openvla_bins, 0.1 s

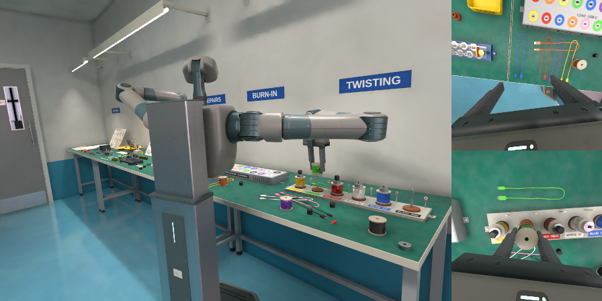R 463 90 1309, 13 97 19, 50 10 -86, 52. L -275 -82 1720, 6 99 16, 84 3 -53, 128. Base. Camera 456, -6 -99 -16

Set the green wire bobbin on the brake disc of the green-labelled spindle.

128 136 129 128 128 128 83 128 128 128 128 128 128 255 128 128 128
